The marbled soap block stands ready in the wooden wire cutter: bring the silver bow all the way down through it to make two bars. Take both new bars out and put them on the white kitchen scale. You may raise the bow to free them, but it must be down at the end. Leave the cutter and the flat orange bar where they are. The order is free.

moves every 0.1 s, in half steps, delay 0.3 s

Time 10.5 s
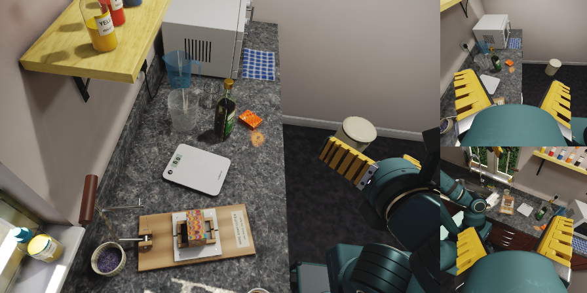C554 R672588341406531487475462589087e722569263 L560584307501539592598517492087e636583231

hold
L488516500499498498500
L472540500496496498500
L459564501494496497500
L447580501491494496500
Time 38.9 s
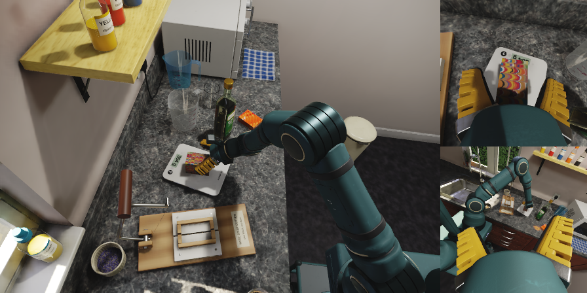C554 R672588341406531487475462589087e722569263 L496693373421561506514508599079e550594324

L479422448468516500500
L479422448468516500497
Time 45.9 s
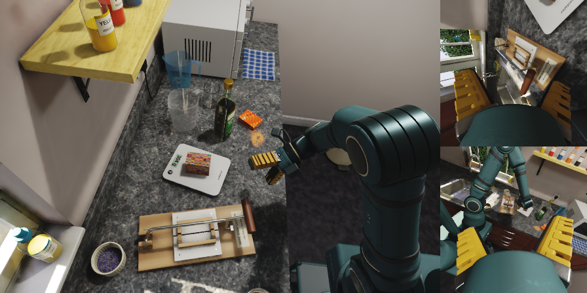C554 R672588341406531487475462589087e722569263 L539667343423556470556582509087e564575304

done
